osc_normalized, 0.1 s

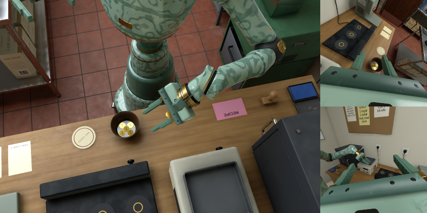R 368 -43 510, 30 95 -7, 93 -28 22, 110. L 418 294 293, 65 -49 -59, -47 -86 20, 47. Camera 670 481 1100, -34 -21 -92, -54 84 0

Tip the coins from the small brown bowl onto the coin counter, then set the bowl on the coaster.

[0.000, 0.000, 0.000, 0.000, 0.000, 0.000, -1.00, 0.002, -0.055, -0.137, 0.023, 0.072, -0.005, 0.19]
